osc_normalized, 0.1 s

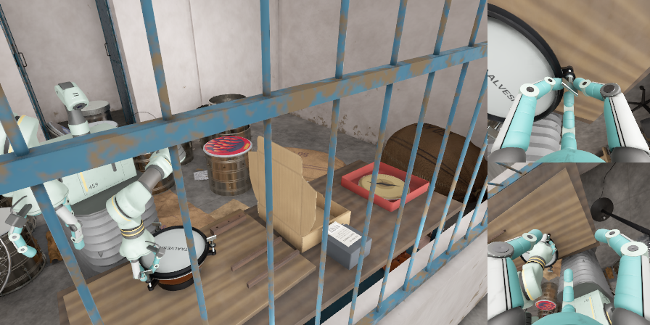R 560 -277 405, 0 1 -100, -94 -34 -1, 91, tips 0 -54 146, 47 27 147, -47 26 147. L 536 -115 147, 0 0 -100, 68 -74 0, 17, tips 0 17 146, 14 -8 146, -14 -8 146. Base. Camera 1201 -371 822, -61 65 -46, 75 66 -6

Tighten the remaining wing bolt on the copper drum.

[0.000, 0.000, 0.000, 0.000, 0.000, 0.000, -0.29, 0.000, 0.000, 0.000, 0.000, 0.000, 0.000, 0.000, 0.000, 0.000, 0.001, 0.006, -0.004, 0.001, -0.001, -0.108, 0.75, 0.000, 0.000, 0.000, 0.000, 0.000, 0.000, 0.000, 0.000, 0.000, 0.000, 0.000, 0.000]
